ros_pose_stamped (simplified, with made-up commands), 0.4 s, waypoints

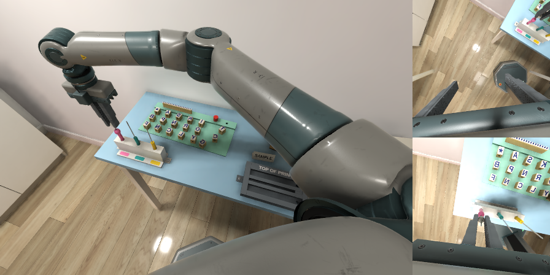R 626 148 175, 0 -1 -100, -55 -84 0, 17. L 424 458 389, 0 0 -100, 0 -100 0, 128. Base. Camera 126 -22 632, 56 -21 -80, -35 -94 0
right_pose: {position: {x: 0.6263, y: 0.1482, z: 0.1749}, orientation: {x: 0.959, y: -0.285, z: 0.001, w: 0.003}}
right_gripper: {position: 0.0170}
left_pose: {position: {x: 0.4240, y: 0.4582, z: 0.3894}, orientation: {x: 1.000, y: 0.001, z: -0.001, w: 0.000}}
left_gripper: {position: 0.1280}
base: {forward: 0.0000, left: 0.0000, turn_left: 0.000}

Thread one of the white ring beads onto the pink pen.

right_pose: {position: {x: 0.6260, y: 0.1489, z: 0.1500}, orientation: {x: 0.959, y: -0.285, z: 0.002, w: 0.002}}
right_gripper: {position: 0.0122}
left_pose: {position: {x: 0.4238, y: 0.4582, z: 0.3894}, orientation: {x: 1.000, y: 0.000, z: 0.000, w: 0.000}}
base: {forward: 0.0001, left: 0.0001, turn_left: 0.000}
